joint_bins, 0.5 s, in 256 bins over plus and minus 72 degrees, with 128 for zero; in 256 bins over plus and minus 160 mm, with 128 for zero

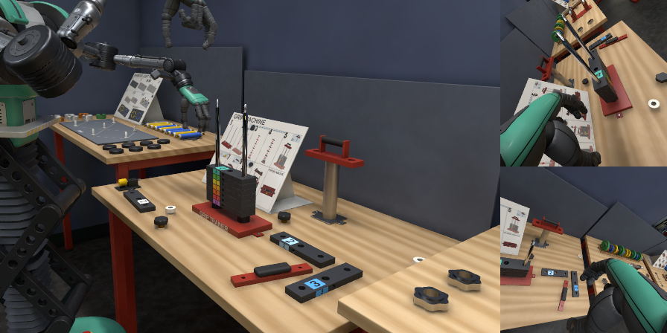R joints 68 45 -28 115 58 -113 41, 464 -224 508, -2 -1 -100, 100 0 -2, 64, tips 15 7 124, 23 87 126, 6 87 126, -10 40 66, -21 39 60. L joints 55 71 -62 112 81 -50 -7, 463 223 248, -1 0 -100, -72 70 0, 65, tips 15 -7 125, 24 -87 125, 7 -86 126, -10 -40 66, -21 -39 60. Torso joints 345. Base. Camera 503 -1197 483, 10 96 -25, 99 -10 2

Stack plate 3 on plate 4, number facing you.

127 129 129 127 128 129 127 172 128 128 128 128 128 128 128 128 128 128 128 128 128 128 128 129 126 128 127 127 127 129 172 128 128 128 128 128 128 128 128 128 128 128 128 128 128 128 128 137 109 132
